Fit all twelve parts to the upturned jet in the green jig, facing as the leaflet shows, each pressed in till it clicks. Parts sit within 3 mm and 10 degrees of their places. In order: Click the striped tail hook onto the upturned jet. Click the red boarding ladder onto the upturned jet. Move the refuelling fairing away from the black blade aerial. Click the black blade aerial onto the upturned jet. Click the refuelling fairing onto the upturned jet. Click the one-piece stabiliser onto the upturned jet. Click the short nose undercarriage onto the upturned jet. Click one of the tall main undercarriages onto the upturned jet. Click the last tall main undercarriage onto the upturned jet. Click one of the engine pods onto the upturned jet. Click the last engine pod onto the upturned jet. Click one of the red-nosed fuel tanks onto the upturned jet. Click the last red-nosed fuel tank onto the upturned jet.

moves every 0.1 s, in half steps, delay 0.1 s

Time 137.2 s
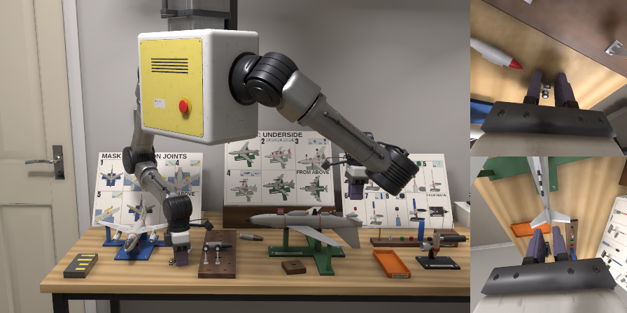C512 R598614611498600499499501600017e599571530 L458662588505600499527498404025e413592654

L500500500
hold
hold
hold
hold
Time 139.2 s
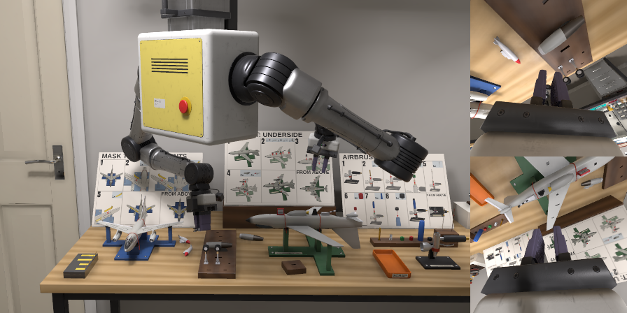C512 R567590614490597520402487513020e605562531 L477638600509594467572471437012e410582667

R436476503518432489500 L553466533474466513500
R434480506518432487500 L553468533472466513500
R434482506520434484500 L553470533472468515500
R434488506520434484500 L551470534473468517500
R434496506520436484500 L553468533473468517500
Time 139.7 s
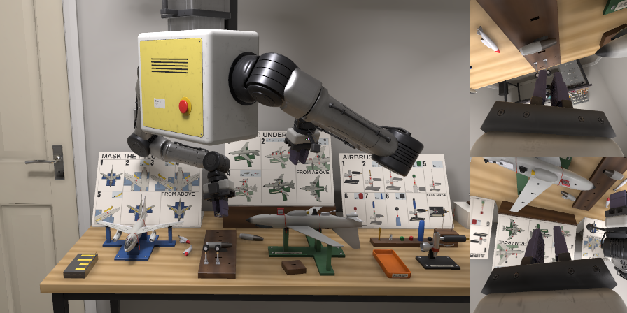C512 R547584615486594531417506445020e605561540 L492628610511583445592471475012e416577674

R432504508521436482500 L553468535473470519500
R432510508521436480500 L553468535473472521500
R439520509520436478500 L553468533471472521500
R443530510522436478500 L551468534472474523500
R449540511522438476500e489506526 L551468534472476525500
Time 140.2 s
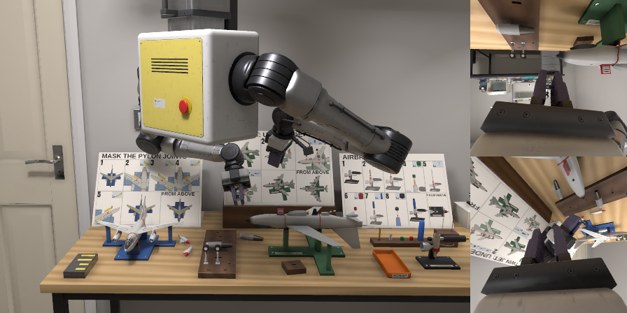C512 R532587617483591539460530413020e602562548 L505620618513570430599485504012e422576677

R455546512524440475500e490502524 L548466532474478525500
R463548511522444476500e491504518 L544468529476480523500
R473544509518452478500 L534474522481484518500
R485526507510472488500 L521486513490490510500
hold
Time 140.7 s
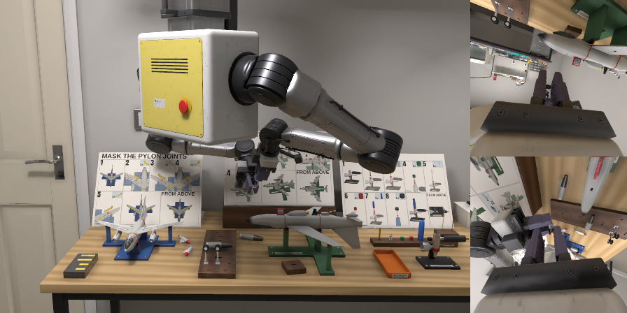C512 R521599621481586547515550415020e599563554 L517612626514556419597509523012e430577679

hold
R502500500500500500500
hold
R500502500
R497510505498502500500
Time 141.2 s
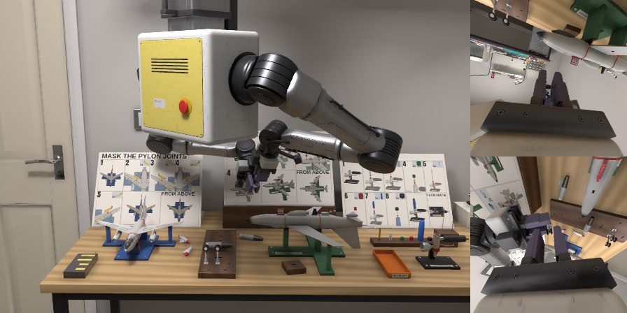C512 R521600621480586547515550415020e599563554 L517612626514556419597509523012e430577679

R494520511
R492524514498502502500
R494522511
R496518509
R497514509
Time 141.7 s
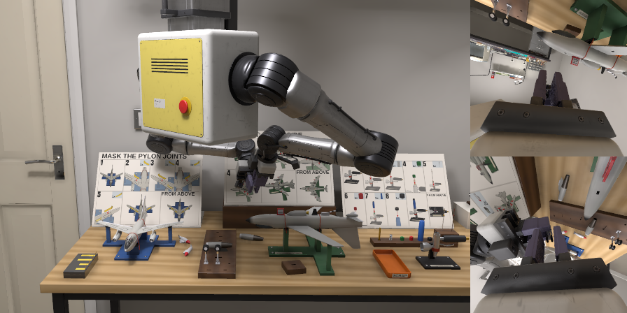C512 R520605624480586546514549414020e596566556 L517612626514556419597509523012e430577679

R499508504
hold
hold
R500500500500500498480
hold
R500500500500500500500
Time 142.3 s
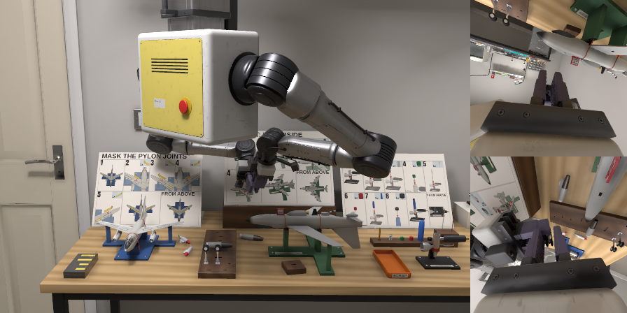C512 R519606624481587546514549414020e596567556 L517612626514556419597509523012e430577679

hold
hold
hold
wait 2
L500500500498500500510
L500500500498500500508
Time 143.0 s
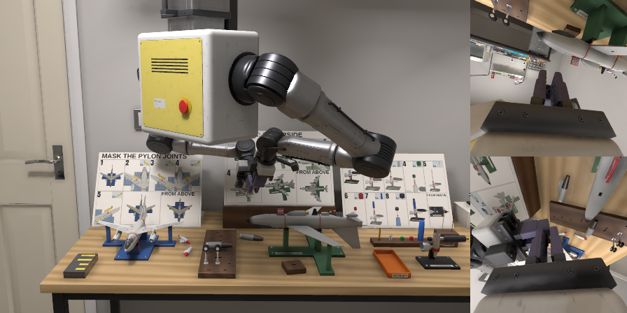C512 R519606624481587546514549414010e596567556 L517612626514556419597509523012e430577679

hold
hold
hold
hold
L498492511
L494480532
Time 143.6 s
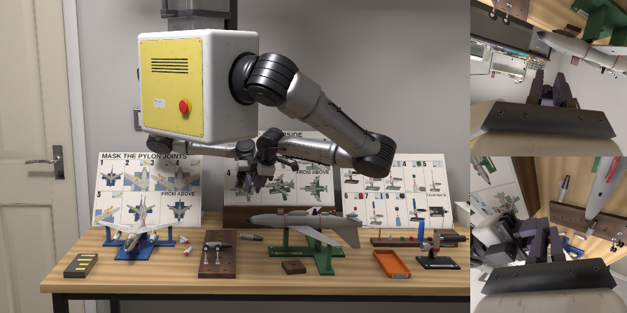C512 R520606624481587546514549414010e596567556 L517612626514556418597509523020e430576679

L494476536
L497488519
R508504490491502497500 L500496502
R522514476477508494500
R534522463462514491500
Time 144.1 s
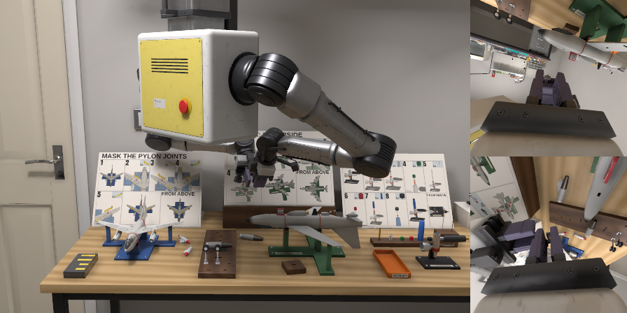C512 R520607623481588544514547413010e596566556 L516608631514556418597509523020e429574681

R544526451451516487500
R542532452448516485500
R534538461452516484500
R518532476467512488500
R506514491484506493500
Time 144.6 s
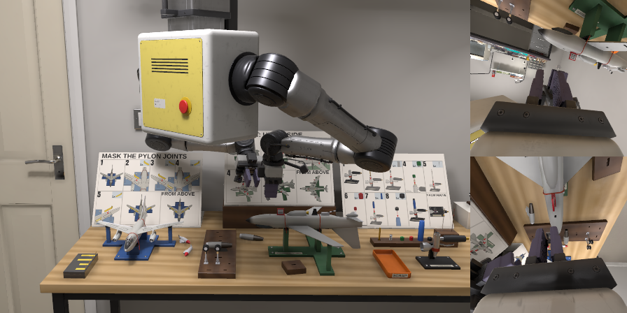C512 R530614612496600507503507400010e597564559 L516608631514556418597509523020e429574681

hold
R500500500
hold
hold
R500518500
R502534500
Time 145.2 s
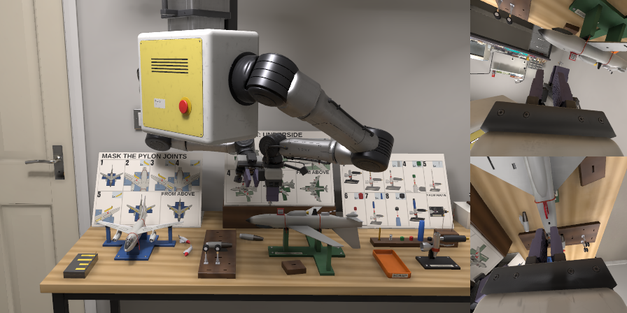C512 R531616611500600500501500400010e596564561 L516608631514556418597509523020e429574681

R500536498
R500528500
R500518500
R500510500
R502506500
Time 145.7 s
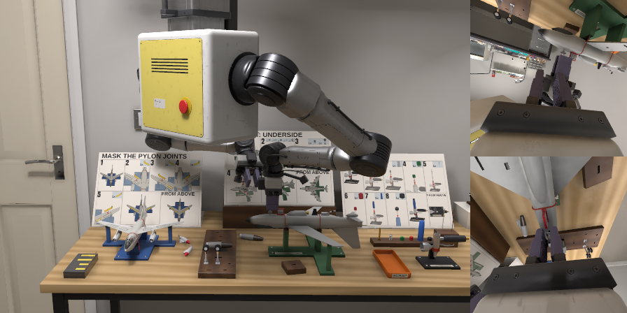C512 R531624611500600500501500400010e594567559 L516608631514556418597509523020e429574681

hold
R500502500
R498502500
hold
R500502500
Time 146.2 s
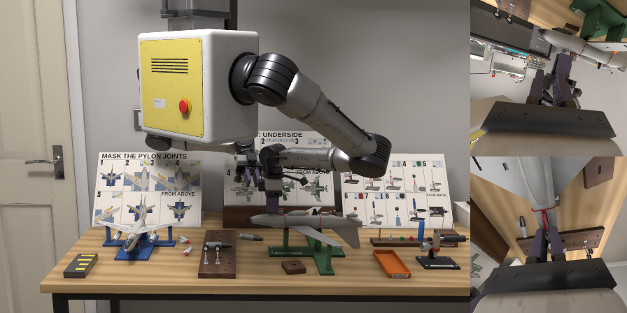C512 R531625611500600500501500400010e594568559 L516608631514556418597509523020e429574681

hold
R500502500
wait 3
R500504500
R500508500
R500512500
R500518500
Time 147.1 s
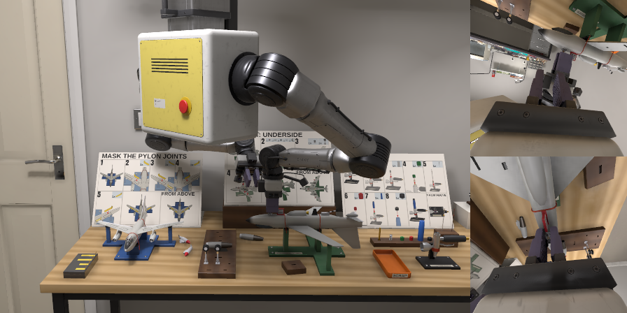C512 R531626611499600500501500400010e594568559 L516608631514556418597509523020e429574681

hold
hold
hold
R500506500
R500498500
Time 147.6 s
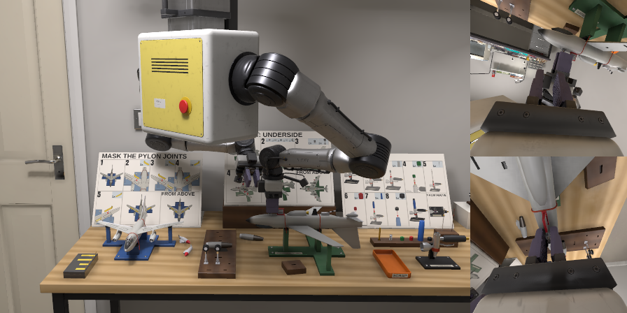C512 R531626611499600500501500400010e594568559 L516608631514556418597509523020e429574681

R500496500
hold
hold
hold
hold
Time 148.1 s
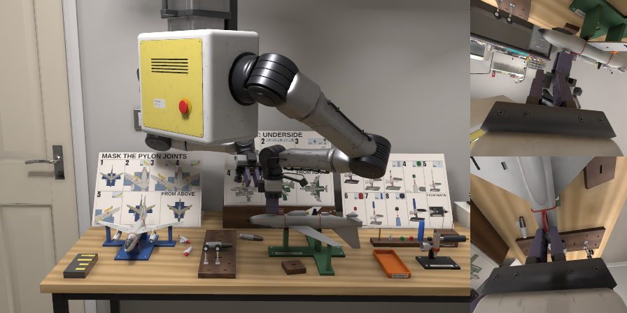C512 R531626611500600500501500400010e594568559 L516608631514556418597509523020e429574681

R500494500
R500492500
hold
hold
R500492500500500502510
R500492500500500502506
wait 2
